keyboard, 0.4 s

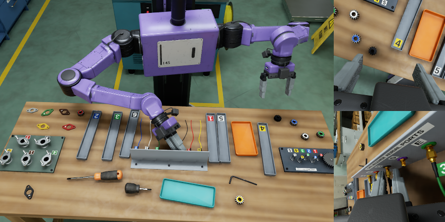R 47 910 543, 55 51 -67, -66 75 3, 15. L 419 795 729, 4 93 -37, -99 0 -12, 94. Base. Camera 950, 0 78 63, 100 0 0

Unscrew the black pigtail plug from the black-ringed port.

R> r1 i1 j16 x15
